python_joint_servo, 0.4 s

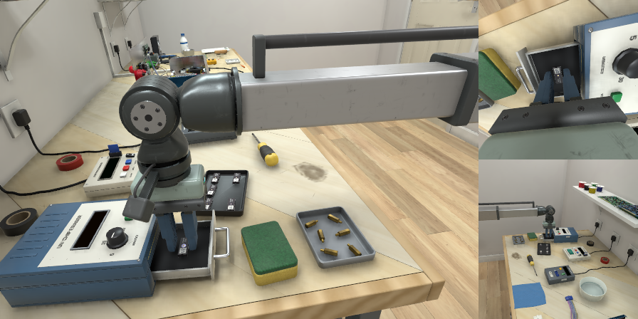R joints -43 92 254 257 0 -92 94, 790 688 37, 0 0 -100, 78 63 0, 22. Camera 498 894 365, 55 -68 -49, -80 -60 -7
arm.servo_j([-0.750, 1.606, 0.254, 0.257, -0.004, -1.606, 1.640])
arm.gripper.move(0.022)

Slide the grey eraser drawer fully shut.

arm.servo_j([-0.753, 1.649, 0.234, 0.236, -0.004, -1.649, 1.644])
arm.gripper.move(0.013)
